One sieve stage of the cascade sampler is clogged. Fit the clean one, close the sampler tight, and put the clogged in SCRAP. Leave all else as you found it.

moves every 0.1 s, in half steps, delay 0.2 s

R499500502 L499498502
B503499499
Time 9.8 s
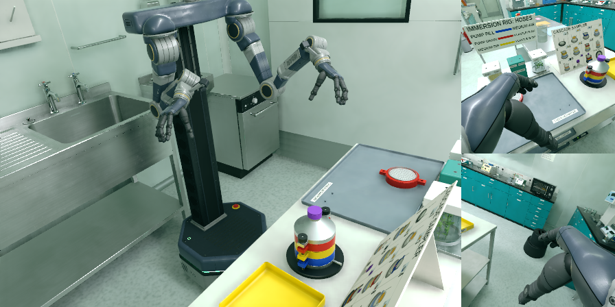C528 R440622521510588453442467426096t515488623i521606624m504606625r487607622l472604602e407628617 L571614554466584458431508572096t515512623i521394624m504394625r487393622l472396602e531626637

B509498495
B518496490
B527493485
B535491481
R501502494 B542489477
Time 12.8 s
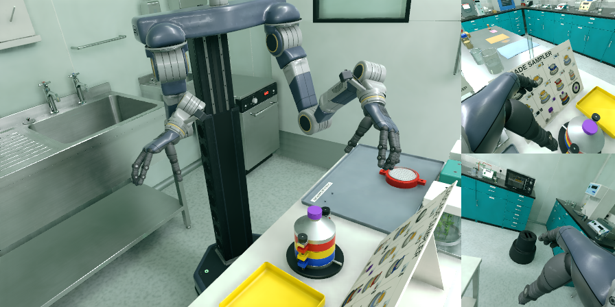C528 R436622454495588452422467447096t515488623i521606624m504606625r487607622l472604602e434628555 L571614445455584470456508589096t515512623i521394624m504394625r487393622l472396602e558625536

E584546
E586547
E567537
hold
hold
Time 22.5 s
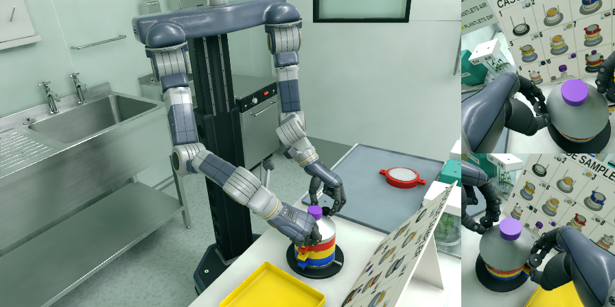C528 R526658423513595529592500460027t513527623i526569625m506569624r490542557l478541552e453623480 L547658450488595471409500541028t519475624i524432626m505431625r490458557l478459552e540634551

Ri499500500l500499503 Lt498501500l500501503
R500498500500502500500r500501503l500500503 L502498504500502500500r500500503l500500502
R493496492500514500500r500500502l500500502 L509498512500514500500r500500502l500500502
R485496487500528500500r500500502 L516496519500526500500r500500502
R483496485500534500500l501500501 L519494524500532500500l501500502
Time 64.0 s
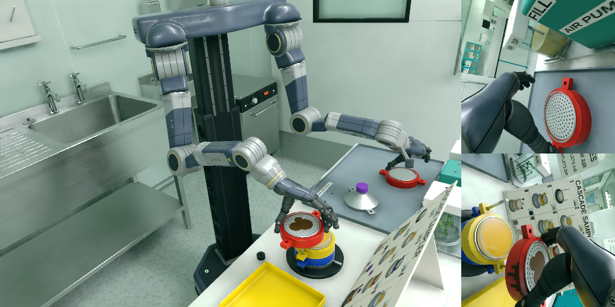C528 R524650417503589454599492492096t518475617i522594625m504593625r488617616l471614595e446630493 L637672522502589546401509487096t515523617i521384618m504384619r488383616l472388597e552632550

R439538428499510502500
R446556435499510502500
R451568444500508500500
R462582457500506500500
R474590471
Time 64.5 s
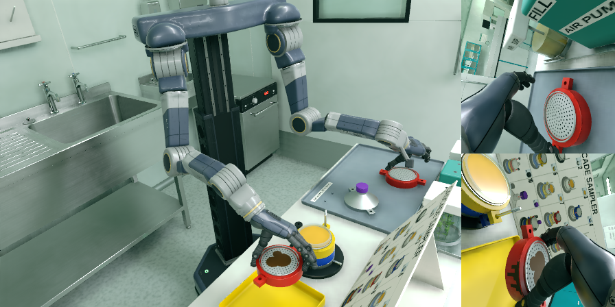C528 R509665398499589454598492484096t518475617i522594625m504593625r488617616l471614595e444628489 L637672522502589546401509487096t515523617i521384618m504384619r488383616l472388597e552632550

R488582489497502500500
R497566500
R501546506
R499526504
R499510502
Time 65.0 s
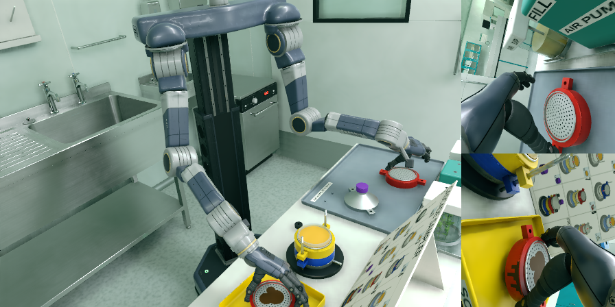C528 R507683395498589453598493482096t518475617i522594625m504593625r488617616l471614595e444628488 L637672522502589546401509487096t515523617i521384618m504384619r488383616l472388597e552632550

hold
R500498503
hold
hold
hold
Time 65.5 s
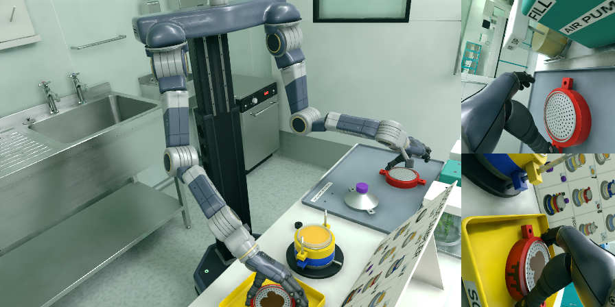C528 R507684395498588453598493482096t518475617i522594625m504593625r488617616l471614595e445628488 L637672522502589546401509487096t515523617i521384618m504384619r488383616l472388597e552632550

hold
hold
R500496503
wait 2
R498498503
Rt500501501i500507500m500515500
Rt500501500i501515497m500523496
Ri502520494m500523495
Ri502518493m500517496
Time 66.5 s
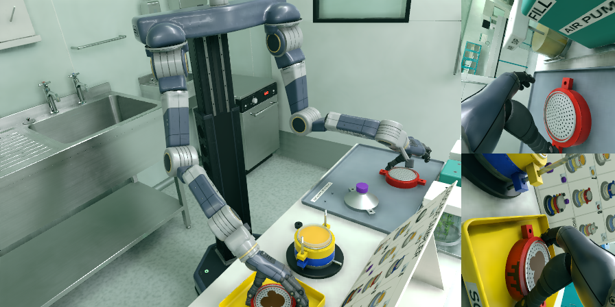C528 R507684396498588453598493482096t518475617i522602624m504606625r488617616l471614595e445628488 L637672522502589546401509487096t515523617i521384618m504384619r488383616l472388597e552632550

R500500500i500507497m500505500
Ri500500501m500498502
Ri499497502
hold
Ri500498501m500499501
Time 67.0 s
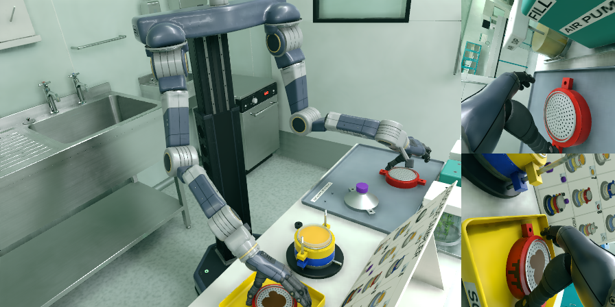C528 R507684395498588453598493482096t518476617i524617619m504619623r488617616l471614595e445628488 L637672522502589546401509487096t515523617i521384618m504384619r488383616l472388597e552632550

hold
hold
R495494504 L496516502
R490488503 L493532500
R492470501 L493538500
R496450502i499501500 L496536502500498500500
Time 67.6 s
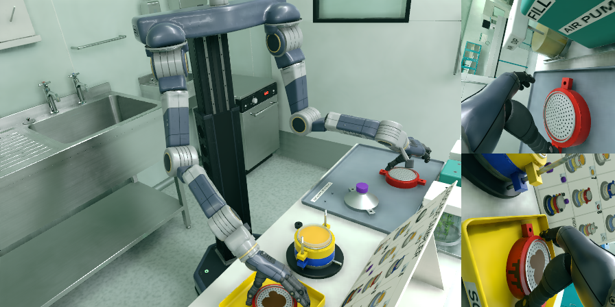C528 R506684396498588453598493482096t518476617i523613621m504617624r488617616l471614595e444628488 L636674523502589546401509486096t515523617i521384618m504384619r488383616l472388597e552632550

R498436503501500498500 L498534503
R495432504502500497500 L500530503
R485434504507500488500 L503522502
R471440506514502478500 L506514502
R464450508517504473500 L504506501
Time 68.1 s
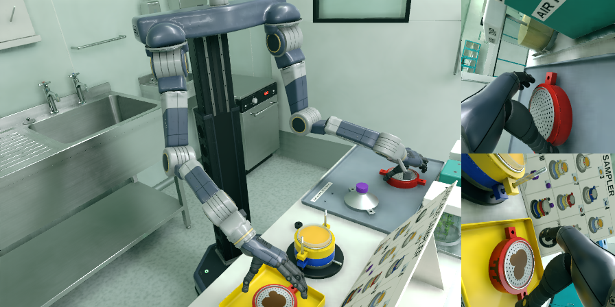C528 R505669396501589454598490482096t518476617i523614621m504617624r488617616l471614595e442629489 L636684523501589546401509486096t515523617i521384618m504384619r488383616l472388597e552632550

R464460508519502471500
R464464508517502470500 Lt501499500
R467466508516502472500
R480478507510502483500
hold
